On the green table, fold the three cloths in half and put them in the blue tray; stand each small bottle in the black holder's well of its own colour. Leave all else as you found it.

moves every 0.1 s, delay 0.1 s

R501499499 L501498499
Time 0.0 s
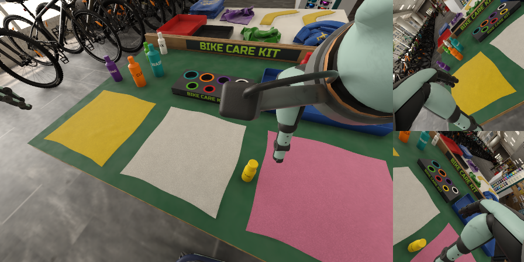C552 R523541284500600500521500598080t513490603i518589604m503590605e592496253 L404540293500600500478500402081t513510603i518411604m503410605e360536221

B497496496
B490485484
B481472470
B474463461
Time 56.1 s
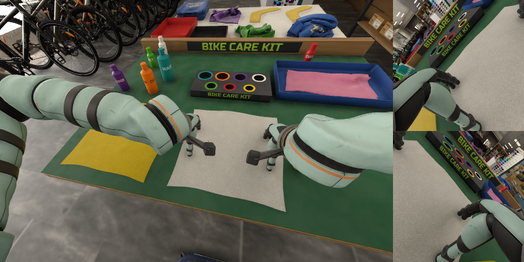C552 R536583297500600501521499598078t512494605i517585606m503585605e601518258 L488582309500600501479501402077t512505605i518416606m503416605e409530298

Rt500513502i500492502m500494501 Lt500488502i499508502m500505501
Rt501527502i500483502m500489501 Lt501476502i499516502m500509501
Rt502536500i500478501m500486500 Lt501467501i499521502m500512501
Rt502538498i500478500m500486500 Lt502464498i499523500m501514500
Rt503535494i500480498m500490499 L500503501t503466495i500520498m501511499
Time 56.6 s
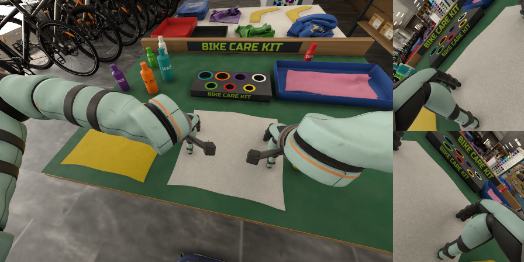C552 R536582297500600500521500598058t512505606i517575607m503577605e601518258 L488582309500600501479501402061t512496606i517424607m503421606e410530299

Rt503529492i500485497m500493499 L500504502t503470493i500517497m500508499
Rt504535483i499471489m501474495 Lt504474489i500516494m500512498
Rt502518489i500476492m500483498 Lt503481492i500507497m500508499
Rt499493502i501494498m500496500 Lt501502499i500494500m500499500
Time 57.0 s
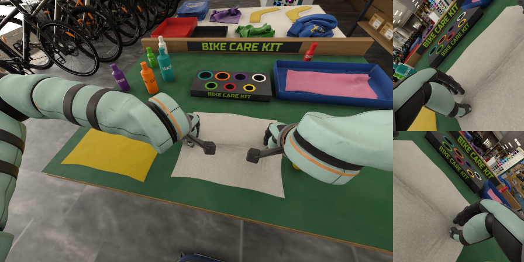C552 R536582298500600501522499598004t515542599i516557605m504561604e601518258 L488582309500600499479499402018t513471604i517447604m504435604e409530299

Rt498467508i501517502m500518503 Lt499525504i501481502m500491502
Rt498461508i500523502m500522503 Lt499530504i501478502m500488502
Ri500525502m500520502 Lt499524502i501478502m500488502
Rt499474502i501520500m500515501 Lt499520500i500483500m500491501
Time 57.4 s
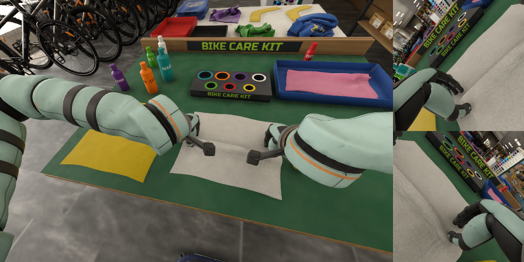C552 R536582297500600501521499598023t514527602i517562605m504564605e601518258 L488582309500600501479501402033t514480603i518437604m504432604e409530298

Rt499472501i501512499m500511500 Lt499518500i500487500m499492501
Rt499470500i500501500m500509500 Lt499514499i500489499
Rt500470498i500495500 Lt499512499i500501500m499493501
Rt500472496i500493500m500497500 Lt499504500i500501500m500497501
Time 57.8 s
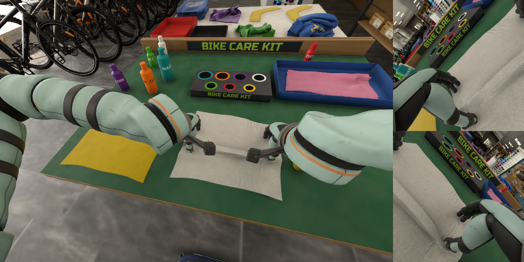C552 R536582298500600500522500598052t513515605i518581605m504579605e601518257 L488582309500600500479500402060t513496604i518419605m504428605e409530298

Rt500476495m500494500 Lt500488501i500506501m500502501
Rt500491499i500496500m500498500 Lt501476500i500511501m500506500
Rt500518501i500488500m500495500 Lt502467496i499518500m500509499
Rt502537497i499480498m500490500 Lt502470496m500509499
